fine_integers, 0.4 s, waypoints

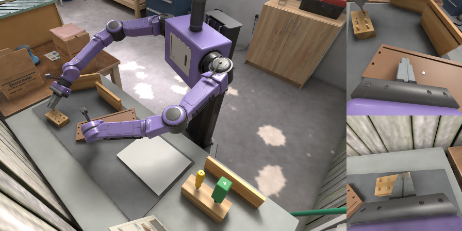R 781 -190 842, 73 36 -57, 44 -90 0, 6. L 614 20 824, -7 -77 -63, -100 9 1, 0. Base. Camera 614 773 1624, -35 -58 -74, -87 48 4
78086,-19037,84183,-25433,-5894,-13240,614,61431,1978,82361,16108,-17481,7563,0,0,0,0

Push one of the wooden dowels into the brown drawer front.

75173,-13235,88131,-23807,-8196,-11624,0,61464,1994,81664,16174,-17568,7488,0,-3,0,1
